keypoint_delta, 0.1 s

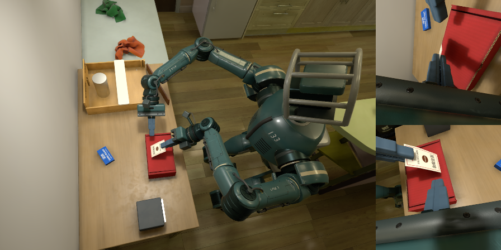R -30 894 445, 8 64 -76, -99 0 -11, 0. L 25 877 382, -76 64 -11, 63 77 10, 0. Base. Camera 1817, 12 87 48, 99 -14 0

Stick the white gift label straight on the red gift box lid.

R500500500504500501495500500 L499503499498497500504503501
